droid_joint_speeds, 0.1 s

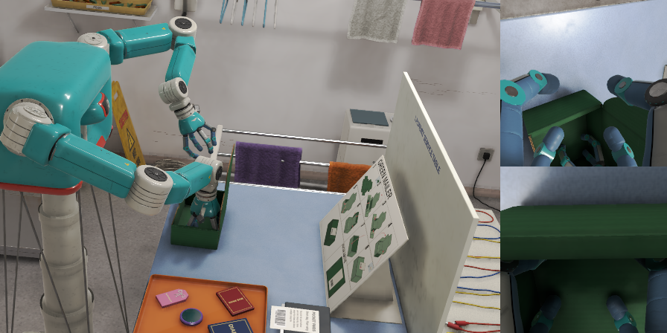R joints 69 23 -81 80 73 -76 -61, 448 -56 15, 0 0 -100, -67 74 0, 66, tips 0 -40 123, 40 0 123, 0 40 123, -40 0 123. L joints 83 60 -91 134 -130 74 140, 414 185 165, 50 -4 -86, 69 63 37, 58, tips 0 36 123, 36 0 123, 0 -36 123, -36 0 123. Torso joints 561. Base. Camera 572 -1540 1087, 0 87 -49, 99 5 9

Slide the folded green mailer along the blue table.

[0.00, 0.01, 0.00, 0.03, -0.01, 0.00, 0.02, 0.48, 0.000, 0.000, 0.000, 0.000, 0.000, 0.000, 0.000, 0.000, 0.000, 0.000, 0.000, 0.000, 0.00, 0.00, 0.00, 0.02, -0.01, 0.01, 0.02, 0.54, 0.000, 0.000, 0.000, 0.000, 0.000, 0.000, 0.000, 0.000, 0.000, 0.000, 0.000, 0.000, 0.000, 0.017, 0.001, -0.02]
